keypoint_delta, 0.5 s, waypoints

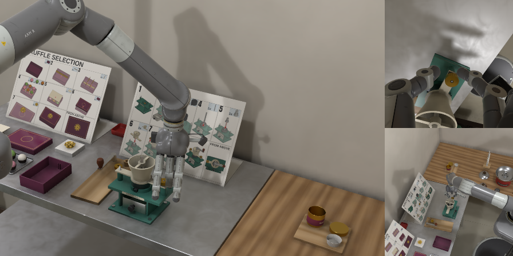R -13 950 1441, 0 100 0, -9 0 -100, 30, tips 0 -28 176, 30 125 157, 0 25 178, -30 124 157. Base. Camera 1084, 3 47 88, 100 -6 0

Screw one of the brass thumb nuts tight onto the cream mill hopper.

R479501492494501479510501522t500502499i500499500m500494499r500500500 B500500500
